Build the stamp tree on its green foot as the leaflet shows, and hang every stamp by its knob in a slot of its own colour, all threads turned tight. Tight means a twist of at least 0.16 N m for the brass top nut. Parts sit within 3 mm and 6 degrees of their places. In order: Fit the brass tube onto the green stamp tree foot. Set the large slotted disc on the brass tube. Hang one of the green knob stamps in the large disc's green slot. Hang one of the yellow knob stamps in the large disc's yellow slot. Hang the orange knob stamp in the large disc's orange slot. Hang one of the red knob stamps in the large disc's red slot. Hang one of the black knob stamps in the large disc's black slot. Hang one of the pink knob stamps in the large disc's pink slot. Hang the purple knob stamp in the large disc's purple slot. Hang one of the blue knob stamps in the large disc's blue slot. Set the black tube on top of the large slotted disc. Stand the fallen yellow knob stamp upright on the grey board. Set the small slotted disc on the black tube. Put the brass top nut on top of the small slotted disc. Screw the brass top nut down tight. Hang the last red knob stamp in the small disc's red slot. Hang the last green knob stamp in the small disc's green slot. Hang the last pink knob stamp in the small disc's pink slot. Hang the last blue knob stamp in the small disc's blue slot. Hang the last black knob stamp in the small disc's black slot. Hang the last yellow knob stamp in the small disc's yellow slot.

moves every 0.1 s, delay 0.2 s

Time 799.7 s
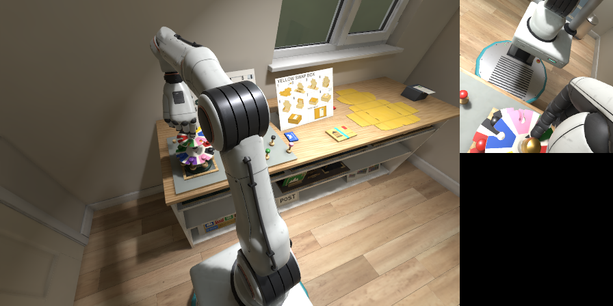C546 R463611393494595530522531407015t520541677i522591678m510563589r486560580l469560572e504540313

Rm499499513r499498510l501497508
R501499499500490500500m499499509l501499504
R503499500500476500500m500501506r500499506l501500502
R504499501500462500500r500500503l500500502
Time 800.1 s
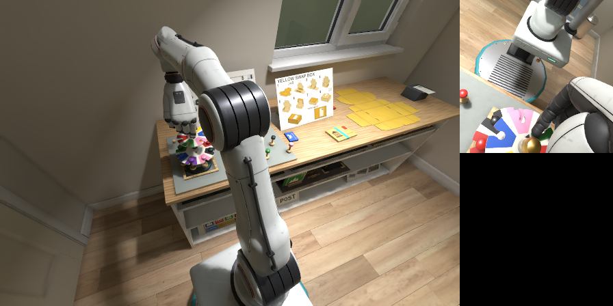C546 R463611394493595530522531407021t521536677i522596678m509561598r486558586l469557577e504540313

R504499502500452500500m500500503r500500503
R503499502500446499500m500500502l500500502
R503499503500444499500l501500502
R503499504501443499500l501500502
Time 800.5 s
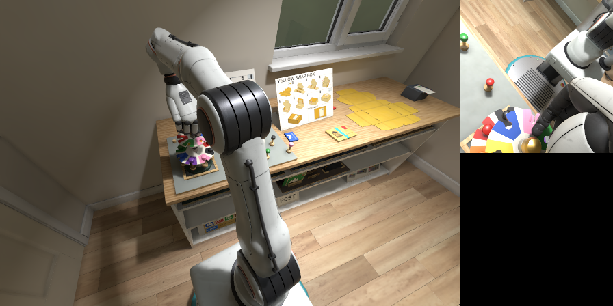C546 R463611394481595524558531425022t521536677i522597678m509562603r486557592l469556581e504539310

R502499504501442500500
R500499504501443500500l500499502
R499499504501443500500
R498498503502444500500
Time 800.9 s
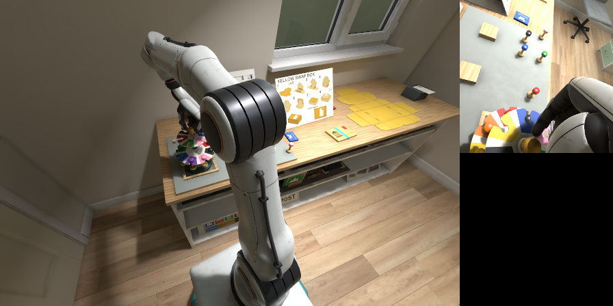C546 R463611394469595497595531505022t521536677i522597678m509561605r486557594l470556584e508535302

R498498503502445500500l501500500
R497498502502449501500
R497499501501452501500
R497498500502453501500
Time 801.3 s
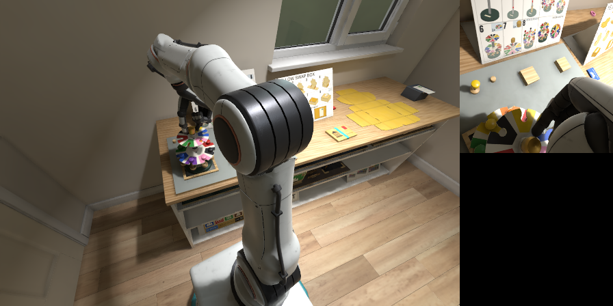C546 R463611395483595473557532576022t521536677i522597678m509561605r486557594l469555585e513532295

R497499500502457502500
R497499499501459502500
R497499499501460501500
R498498498501461501500
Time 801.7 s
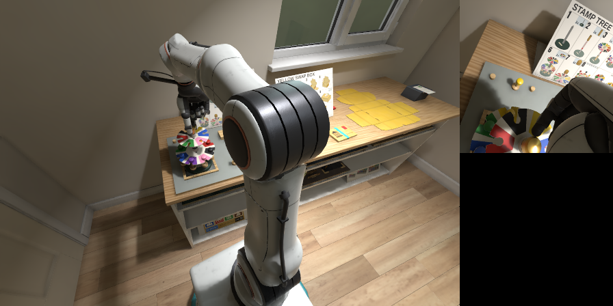C546 R462611395504595468493532595022t521536677i522597678m509561605r486557594l470555585e515531293

R498498498500461502500
R498499498500461502500
R498500497500460501500
R499499496499460501500
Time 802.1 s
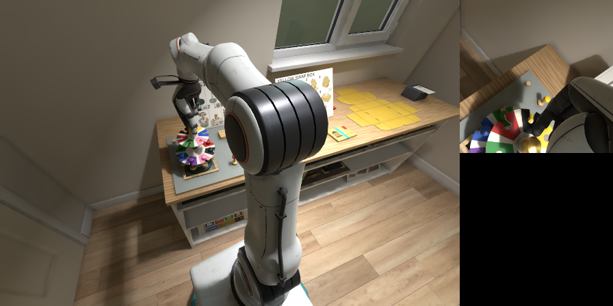C546 R462611395521595476440532574022t521536677i522597678m509561605r486557594l470555585e516532295

R499499496499460501500
R500499496499458501500
R500499496499458500500t500502500i500500501
R501499496499457500500t500506500i500497501
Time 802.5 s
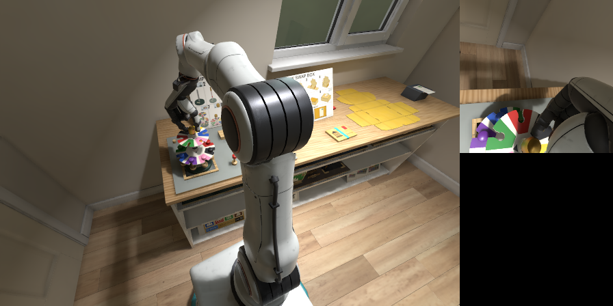C546 R462611394531595493408531525022t521536677i522597678m509561605r486557594l470555585e514533301

R501500495499457500500i500496500
R502500496498458500500t500505500i500493500
R502499496498463499500t500505500i500494500
R501500497499475499500t500499500i500494500
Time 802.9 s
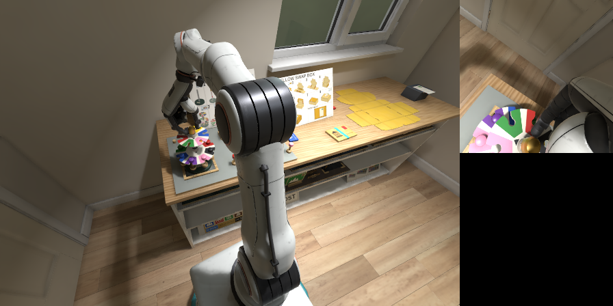C546 R462611394530595511410531471018t522539677i522596679m509561605r486557594l470555585e511536307

R500500499499501499500t500502499i500497499
R500500501498525500500t500509497i501492497m500500498r500500498l500501498
R500499503499538500500t501516496i502488496m500500495r500500496l501500496
R500499503500543500500t502518495i502485495r500500496l501501496
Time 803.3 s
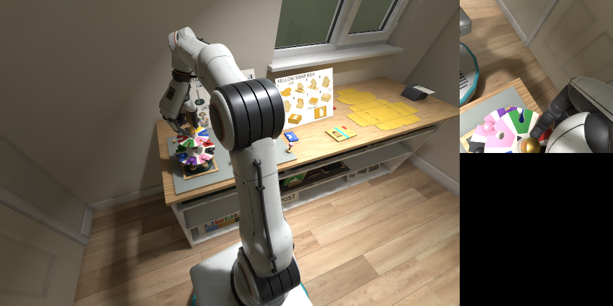C546 R462611394523595521429531437013t522541677i522589679m509562605r486557594l470555585e509538310

R500499502500545501500m500500495r500500496l501501496
R500499502501544501500m500500496r500500496l501501496
R501499503501543500500t503516496m500500496r500501496
R501499502501543501500m500500496r500501496l500501497
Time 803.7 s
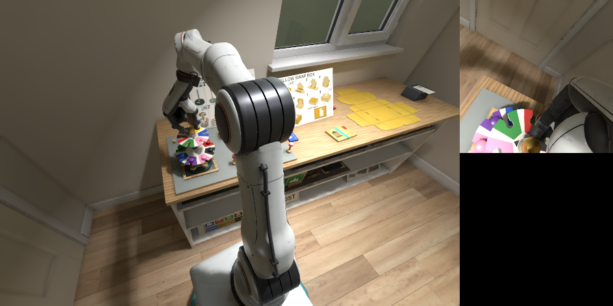C546 R462611394532595502406532489011t521543676i522589678m509562600r486557589l470556580e512536306

R502499502502542501500m500500496r500501496l500501497
R503499501502541500500i502486496m500500496r500501496l500501497
R503499501501540500500m500500496r500501496l500501497
R503499501501540500500
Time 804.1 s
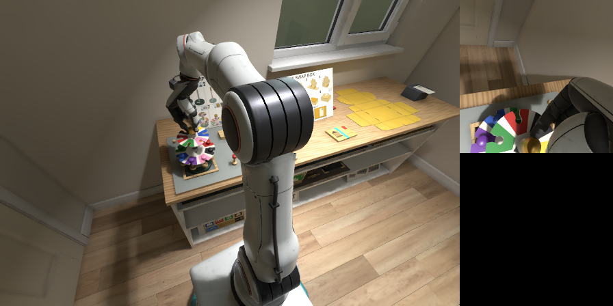C546 R462612395527595483418532548011t521543676i522589678m509562595r486558584l470558576e515533299

R503499501501540500500m500501497r499502498l500501498
R503499500501540499500
R504499500501542499500
R504499499500543499500m500501499r500502499
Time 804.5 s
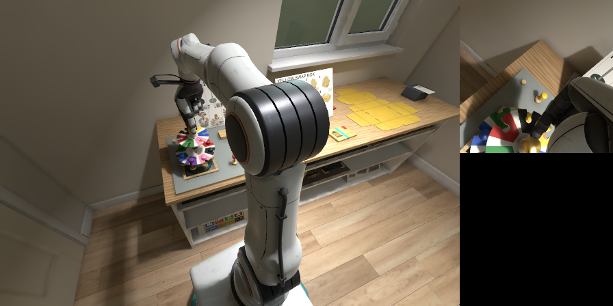C546 R462611395513595471460532586011t521543676i522589678m509562590r486559580l469559573e516531294

R504499499500545499500
R504499499500546499500
R504499497500550499500
R504499497499553499500
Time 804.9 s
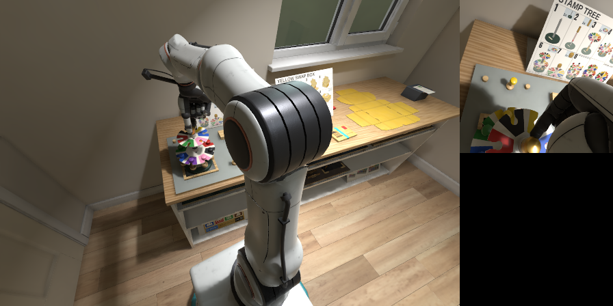C546 R463611395493595469520532593011t521543676i522589678m509564589r486561579l469559572e515531292

R503500496499556499500
R503500496499557499500
R502499495499558499500
R501499495499557500500
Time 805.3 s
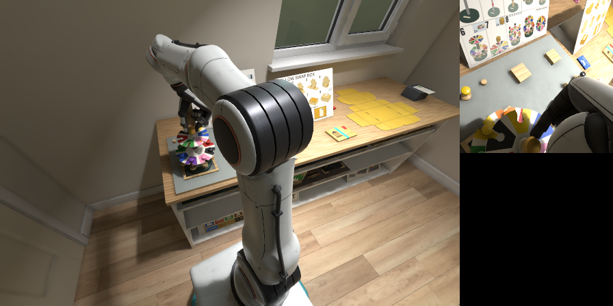C546 R463611395473595484580531551011t521544676i522589678m509564589r486561579l469559572e512532296

R500500495498557500500
R499500495498558500500
R498499496499556501500
R498499496499556501500t503514496i502486496
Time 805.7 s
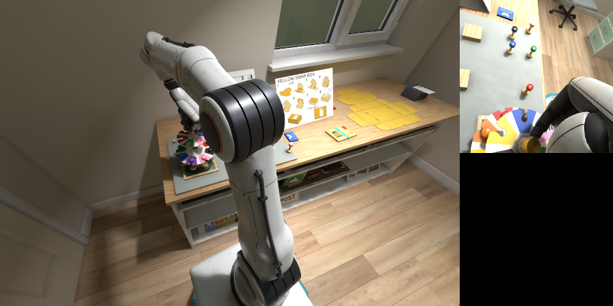C546 R463611394471595510591531471012t521543676i522589678m509564589r486561579l469559572e506536305

R498499497499550501500t501506499i501494499
R498499498499539501500t500499500i500501500
R499499498499524501500t500499500
Rt500498500i500501500
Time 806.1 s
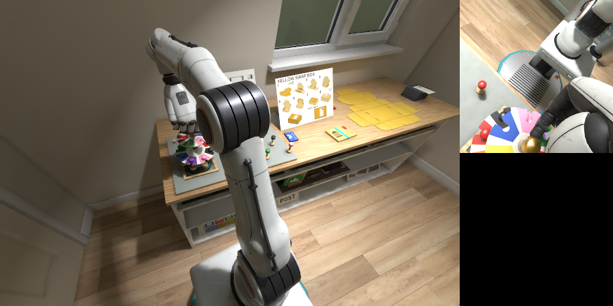C546 R463611394488595528542531414012t521543676i522589678m509564589r486561579l469559572e504540312

Ri500502500
R501499499500500501500t501497500i500504500
Rt501495500i500505500m500498507r500498506l501498505
Ri499504500m500499508r500498505l500498504
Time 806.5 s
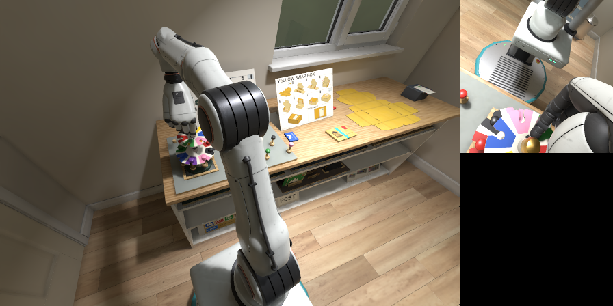C546 R463611393494595529522530407015t521541677i522591678m509564589r486561579l469559572e504540313

Rt500498500m499501510r500497509l501497508
R502499500500490500500m499500504r500499506l500499505
R503499500500476500500m500500503r500500505l500500505
R504499500500462500500m500500503r500500503l500500502
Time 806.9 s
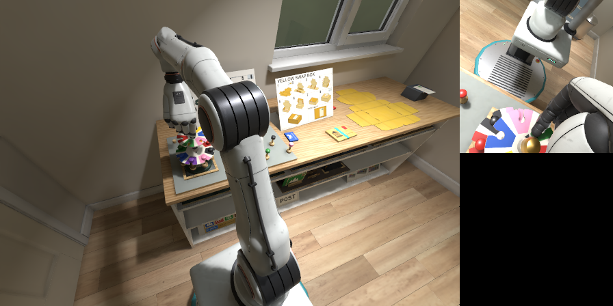C546 R463611393493595529522530407022t522536677i522597678m509563597r486559585l469557577e504540313

R505499501501453500500m500500503r500500503l501500502
R504500503501446500500m500500503l501500502
R503499504500444499500m500500503r500499502l501500502
R502499504500444499500m500500503r500499502
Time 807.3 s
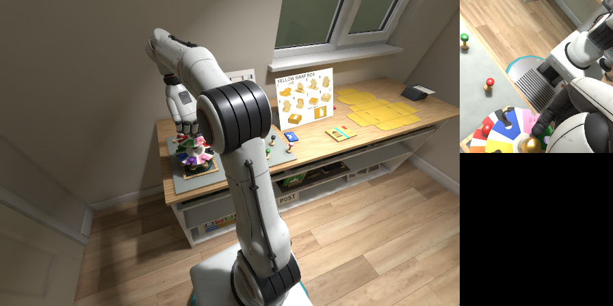C546 R463611394481595524559531425022t522536677i521597678m509563600r486558591l469556582e504539310

R501499504501443499500m500500503l500499501
R501499504501443500500
R499499504501442500500
R498499503502444500500
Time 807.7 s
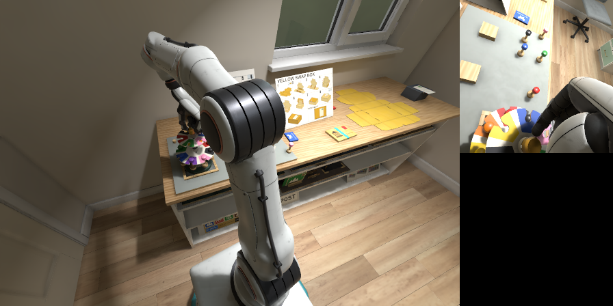C546 R463612394469595497595531505022t522536677i521597678m509562604r486557594l470556584e508535302

R497498502502445501500l501500500
R497498502502448501500
R498498502502452501500
R497499500502454501500
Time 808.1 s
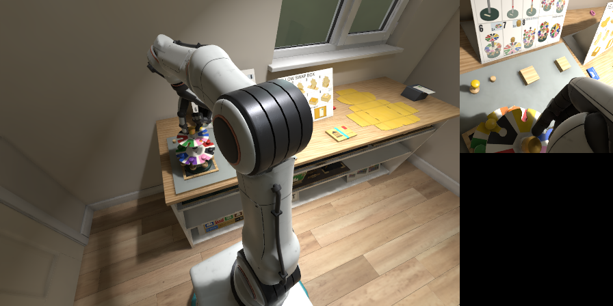C546 R463612395482595473557532576022t522536677i521597678m509562605r486557594l469555585e513532295

R497499499501457501500
R497499499501459502500
R497498499501460502500
R498499498501461502500
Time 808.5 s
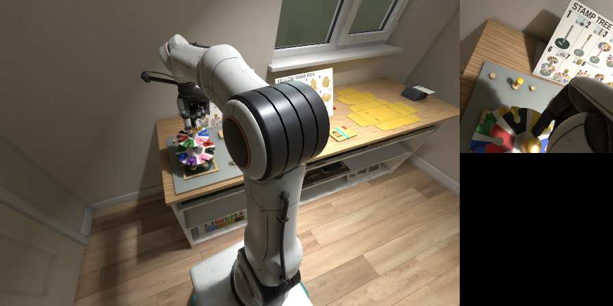C546 R463612395504595468494532594022t522536677i521597678m509562605r486557594l470555585e515531293

R498499498500461501500
R498499498500461501500
R498499497500461501500
R499499496499460501500
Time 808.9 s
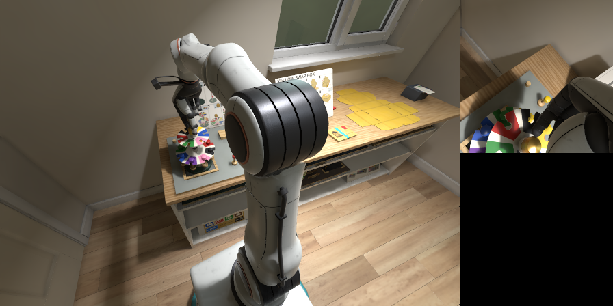C546 R462612395519595475446532578022t522536677i521597678m509562605r486557594l470555585e516532295

R499499496499459501500
R499500496499459501500
R500500496499459501500t500502500i500498500
R501500496499457500500t500505500i500495500
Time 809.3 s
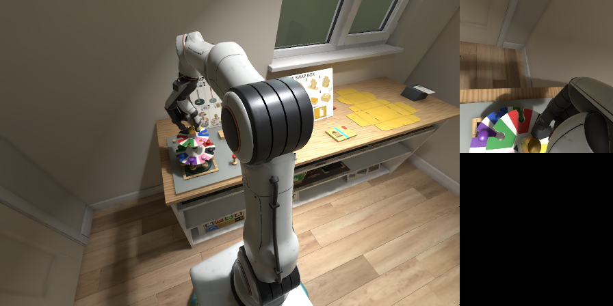C546 R462611394531595493408532525022t522536677i521597678m509562605r486557594l470555585e514533301

R502499496499457500500i500495500
R502499496498458500500t500505500i500494500
R502499496498462499500t499504500i500494500
R501500497499475499500t499504500i500494500
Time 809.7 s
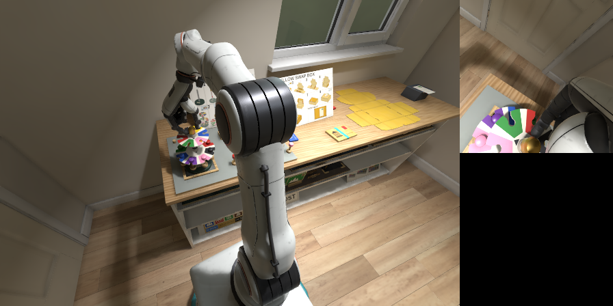C546 R462611394528595513412531464016t522540677i522593678m509562605r486557594l470555585e511536307

R500500499499501499500t500503499i501495499r500500499
R500500501498525499500t501510497i502491497m500500497r500500496l500501497
R500500502499538500500t502516495i502485495m500499495l501500496
R500500503500543500500t503517495r500500496l501501496
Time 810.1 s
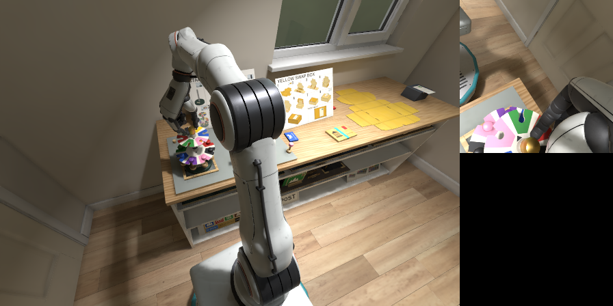C546 R462611394523595521429531437013t521541677i522590679m509562605r486557594l470555585e509538310

R501500502500544501500t503517495i502484495m500500495r500500496l501501496
R501499502500544501500m500500495r500500496
R501499502501543501500t504517496r500501496l500501497
R502500502501543500500m500500496r499501496l500501497
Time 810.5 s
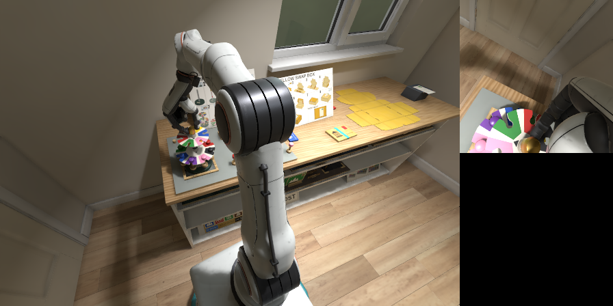C546 R462612394531595502406532489011t520543676i522589678m509562600r486557589l470557580e512536306

R502499501501542500500m500500496r499501496l500501497
R502499501501541500500
R503500501501540500500m500500496r500501497l500501497
R503500500501540500500
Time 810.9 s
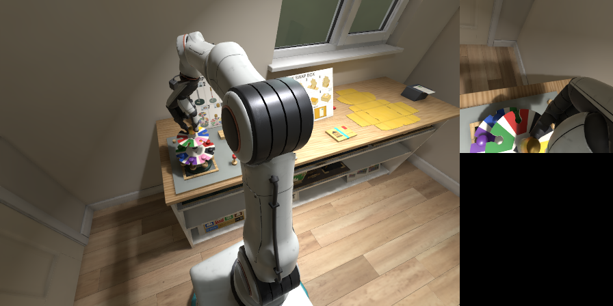C546 R462612395527595483418532548011t520543676i522589678m510562594r486558584l470558576e515533299

R503500500501540500500m500501497r500502498l500501498
R503500500501540499500
R503500499501541499500m499502499r499502499
R503500499500542499500
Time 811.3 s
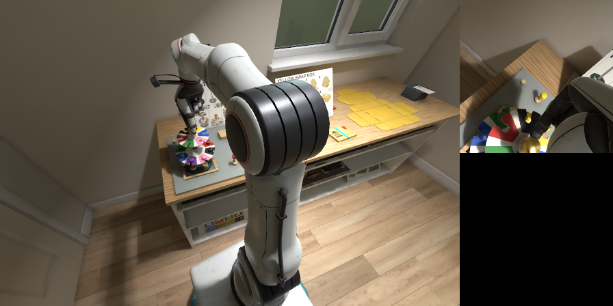C546 R462612395512595471460532586011t521543676i522589678m510562590r486559581l469559573e516531294

R503500498500544499500
R503500498500547499500
R503500497500549499500
R503500497499552500500
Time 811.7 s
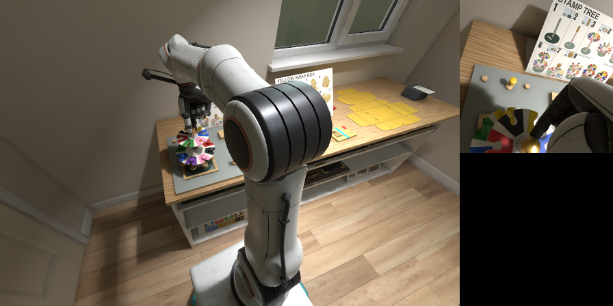C546 R463612395493595469521531593012t521543676i522589678m509564589r485560580l469560573e515531292

R503500496499555500500
R502500496499558499500
R501500495498557499500
R501500495498558500500
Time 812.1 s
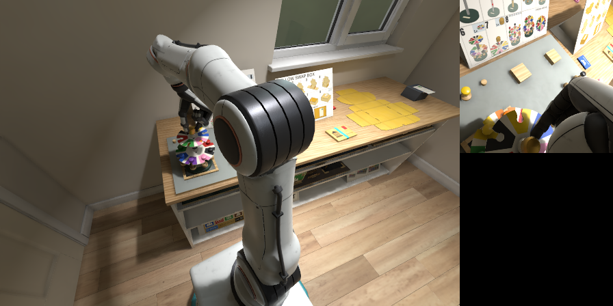C546 R463611395473595484580532551012t521543677i522589678m509564589r485560580l469560573e512532296

R500500495498559500500
R499500496498558500500
R498500496499557500500
R498500497499555500500t504515496i502486496r500501499
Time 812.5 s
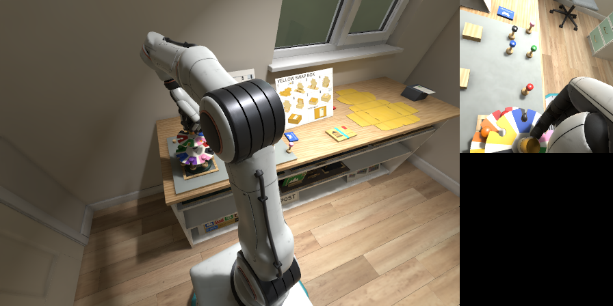C546 R463611394470595510591531472012t521543677i522589678m509564589r485560580l469560573e506536305

R498500498499549501500t502507498i501494498
R499500498499540501500t500499500i500501500r500499500
R500500499499524501500r500499500
R501500499500510501500t500499500i500501500
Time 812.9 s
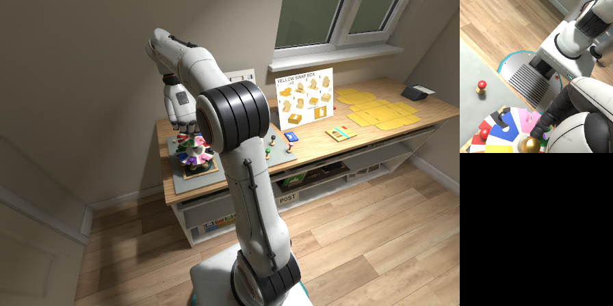C546 R463612394486595527549531418012t521543677i522589678m509564589r485561580l469560572e504540312

Rt501498500i500502500
R501499499500500501500t501496500i500504500
Rt501495500i500506500m500497505r500499506l501498505
Ri499504500m500499505r500499505l500498504
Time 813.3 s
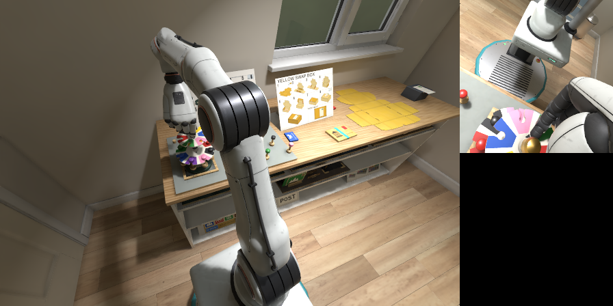C546 R463612393494595530522531407016t520540677i522591678m509564589r486560580l469560572e504540313

Rt500499500m500499510r500498510l501497508
R502499499500490500500m500500505l500500505
R503499500500476500500r500499507l500501504
R504499501500462500500m500500503r500500503l500500502
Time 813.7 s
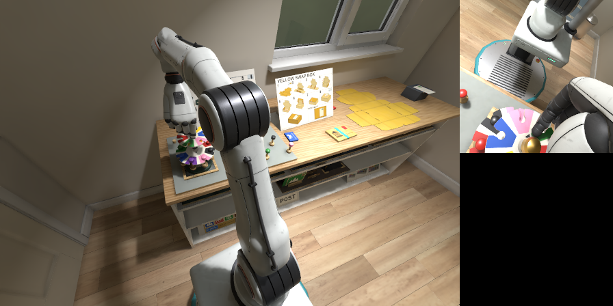C546 R463612394493595530522530407022t521536677i521597678m509562595r486558586l469557578e504540313

R504499502501453500500r500500502l501500502
R504499503501446500500m500500503r500500501
R503499503500443499500m500500503r500500501l501499501
R502499504500444499500m500500503l500499501
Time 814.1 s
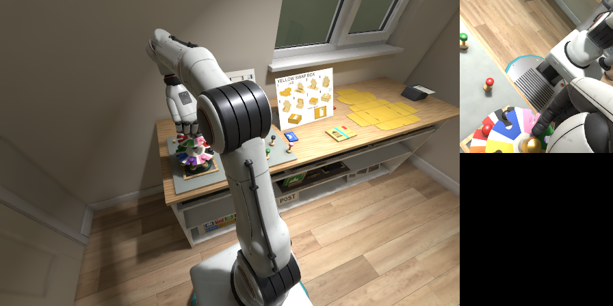C546 R463612394478595522565531431022t521536677i521597678m509562600r486557593l469557582e504539310

R501499504501443499500m500500503l500499501
R501498504502443500500m500500503
R499498504501443500500m500501503l501499501
R499499504501444500500
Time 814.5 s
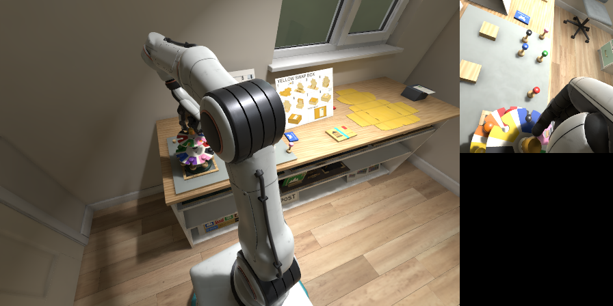C546 R463612394469595497595531505021t521536677i521597678m509561603r486557594l469556584e508535302

R498499503502445500500
R497498502502447501500
R497498501502451501500
R497499500502454502500
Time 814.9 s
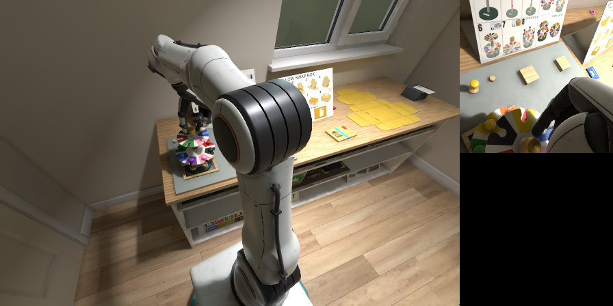C546 R463612395480595475565532569022t521536677i521597678m509562605r486557594l470555585e513532295

R497499499501458502500
R497498500501459502500
R497498499501460501500
R498499498501460501500
